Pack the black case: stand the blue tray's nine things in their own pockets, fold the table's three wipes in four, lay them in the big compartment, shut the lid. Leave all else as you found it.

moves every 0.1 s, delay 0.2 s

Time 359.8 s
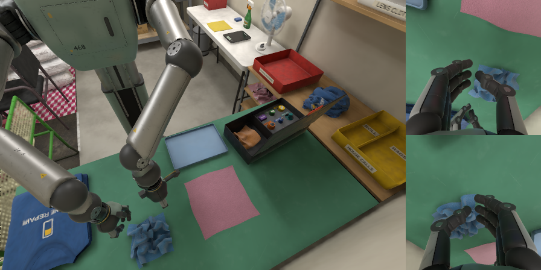C553 R426686291505600503492497600006t500487645i523511647m500511647r477511646e368580326 L460680309499600501552501415006t500513645i523489647m500489647r477489647e486570369

R504501499499501499500 L496510487499507502500
R501500501 L498504495499504501500
R499499501500500500500 L499500500
hold
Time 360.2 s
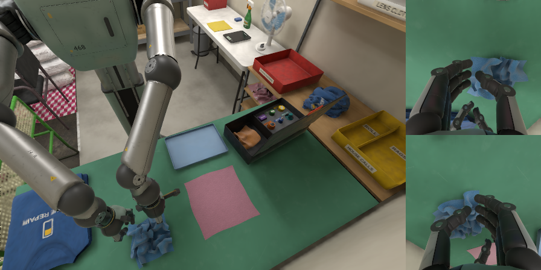C553 R429688289505600503494498600006t500487645i523511647m500511647r477511646e373582328 L458687300494600501537503407006t500513645i523489647m500489647r477489647e471579366

hold
hold
hold
hold
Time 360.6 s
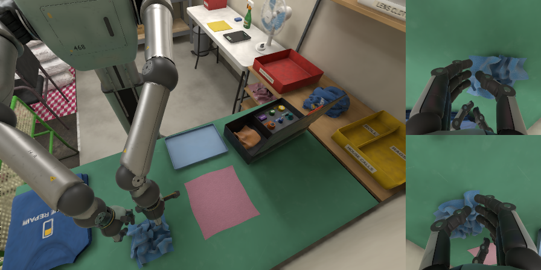C553 R429688288505600503494497600006t500487645i523511647m500511647r477511646e373582328 L458688299494600500536503407006t500513645i523489647m500489647r477489647e471580366

hold
L501499504
R499498503 L502499504
hold
L500498503
